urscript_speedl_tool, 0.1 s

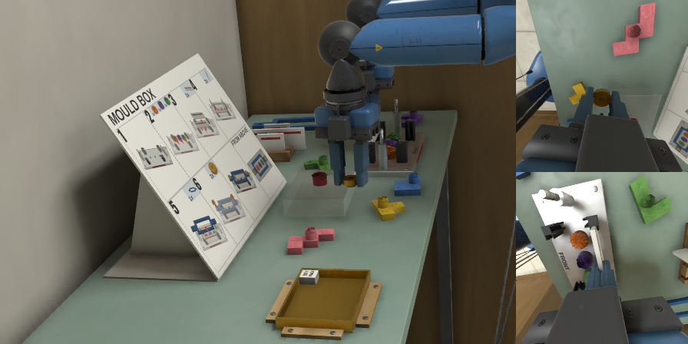R 184 491 1690, 0 100 0, -96 0 27, 5. L 106 483 1349, 0 100 0, -90 0 44, 29. Base. Camera 565, -3 32 95, 99 10 0

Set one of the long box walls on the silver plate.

speedl(in_tool([0.001, 0.000, 0.056, 0.00, 0.00, 0.00]), a=5) # right
rq_move(255) # right
speedl(in_tool([0.002, -0.009, 0.001, 0.00, 0.00, 0.00]), a=5) # left
rq_move(184) # left
set_base([0.000, 0.000, 0.00])
